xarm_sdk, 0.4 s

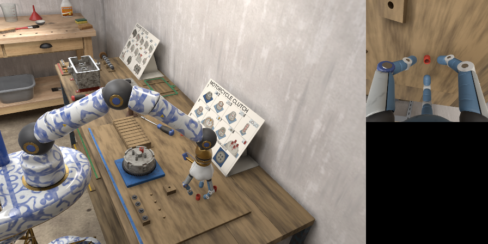R 532 -327 60, 0 -1 -100, 93 -37 0, 50, tips 0 -33 147, 28 16 147, -29 17 146. Base. Camera -36 -923 919, 51 66 -56, 82 -57 7
arm.set_servo_cartesian([532.4, -327.3, 60.1, 179.8, 0.6, 68.4])
arm.set_gripper_position(298)
arm.move_thumb(0.0, -32.8, 146.8)
arm.move_index(28.3, 16.3, 146.8)
arm.move_middle(-28.6, 16.8, 146.5)
base.move(0.0, 0.0, 0.0)

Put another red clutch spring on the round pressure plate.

arm.set_servo_cartesian([534.4, -325.6, 41.1, 179.7, 0.6, 68.4])
arm.set_gripper_position(154)
arm.move_thumb(0.0, -20.8, 146.8)
arm.move_index(16.8, 10.0, 146.8)
arm.move_middle(-18.2, 10.5, 146.4)
base.move(-0.1, 0.0, 0.0)
